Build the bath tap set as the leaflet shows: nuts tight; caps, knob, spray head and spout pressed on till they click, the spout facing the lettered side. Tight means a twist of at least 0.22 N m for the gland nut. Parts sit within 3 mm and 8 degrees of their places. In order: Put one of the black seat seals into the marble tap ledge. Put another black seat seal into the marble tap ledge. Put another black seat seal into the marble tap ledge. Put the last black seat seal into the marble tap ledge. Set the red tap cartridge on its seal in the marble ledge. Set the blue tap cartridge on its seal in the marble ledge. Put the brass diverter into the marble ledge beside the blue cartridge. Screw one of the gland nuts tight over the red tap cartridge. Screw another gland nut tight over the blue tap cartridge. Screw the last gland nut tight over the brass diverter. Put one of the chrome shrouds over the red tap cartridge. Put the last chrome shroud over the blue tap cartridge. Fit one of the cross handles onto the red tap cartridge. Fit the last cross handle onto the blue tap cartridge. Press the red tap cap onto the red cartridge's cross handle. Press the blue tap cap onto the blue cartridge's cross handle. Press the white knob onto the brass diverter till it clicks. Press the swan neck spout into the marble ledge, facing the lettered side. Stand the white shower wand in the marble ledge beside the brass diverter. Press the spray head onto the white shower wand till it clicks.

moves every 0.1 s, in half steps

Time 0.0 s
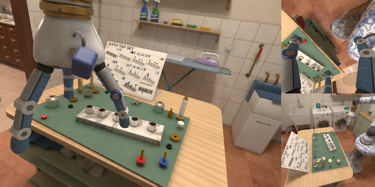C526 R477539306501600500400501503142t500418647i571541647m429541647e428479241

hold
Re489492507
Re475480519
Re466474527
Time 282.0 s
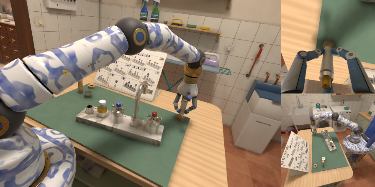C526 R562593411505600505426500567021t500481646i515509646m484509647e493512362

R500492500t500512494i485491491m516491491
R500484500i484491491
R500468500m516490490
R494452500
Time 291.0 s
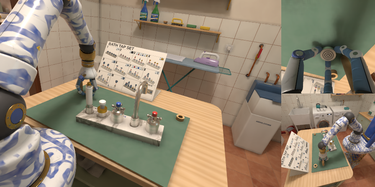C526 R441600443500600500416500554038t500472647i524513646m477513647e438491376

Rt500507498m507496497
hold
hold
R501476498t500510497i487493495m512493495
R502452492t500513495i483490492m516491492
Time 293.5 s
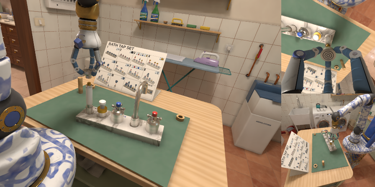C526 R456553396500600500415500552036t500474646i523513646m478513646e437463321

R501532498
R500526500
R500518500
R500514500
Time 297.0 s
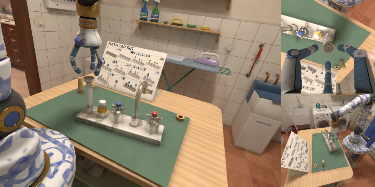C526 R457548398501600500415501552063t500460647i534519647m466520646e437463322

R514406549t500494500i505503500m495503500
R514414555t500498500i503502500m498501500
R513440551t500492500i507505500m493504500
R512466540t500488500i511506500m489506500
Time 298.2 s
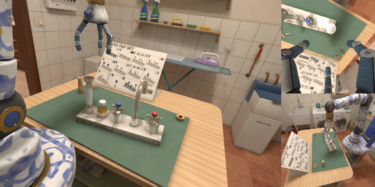C526 R460532410501600499415501552110t500437647i554531647m446531646e439465331

hold
hold
hold
hold
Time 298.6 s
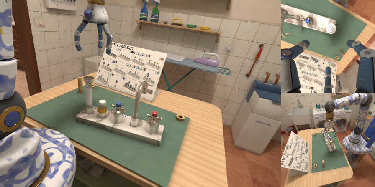C526 R460532410501600499415501552110t500437647i554531647m446531646e439465331

done
